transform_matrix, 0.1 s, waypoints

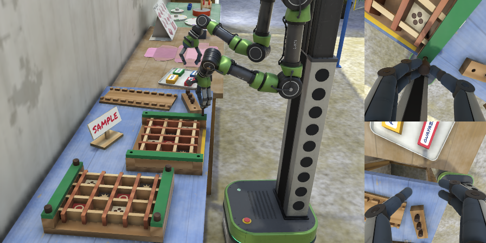R 438 -391 150, -1 0 -100, -99 -15 1, 48, tips 0 -33 145, 12 32 147, -12 32 147. L 411 134 137, -2 5 -100, 38 -92 -5, 12, tips 0 15 144, 12 -14 146, -12 -15 147. Base. Camera 566 1769 914, -3 -88 -47, -100 3 1
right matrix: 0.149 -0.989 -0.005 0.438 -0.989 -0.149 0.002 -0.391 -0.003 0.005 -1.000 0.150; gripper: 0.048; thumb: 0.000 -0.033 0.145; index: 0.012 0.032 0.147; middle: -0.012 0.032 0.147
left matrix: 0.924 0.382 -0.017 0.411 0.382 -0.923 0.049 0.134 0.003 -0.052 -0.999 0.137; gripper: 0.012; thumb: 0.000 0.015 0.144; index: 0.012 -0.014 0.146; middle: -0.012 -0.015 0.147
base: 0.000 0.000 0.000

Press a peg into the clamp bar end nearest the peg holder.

right matrix: 0.154 -0.988 -0.005 0.438 -0.988 -0.154 0.002 -0.391 -0.003 0.005 -1.000 0.150; thumb: 0.000 -0.032 0.146; index: 0.012 0.033 0.147; middle: -0.012 0.031 0.147
left matrix: 0.929 0.368 -0.029 0.411 0.369 -0.927 0.067 0.135 -0.002 -0.072 -0.997 0.123; gripper: 0.000; thumb: 0.000 -0.006 0.135; index: 0.012 0.004 0.138; middle: -0.012 0.006 0.138
base: 0.000 0.000 0.001
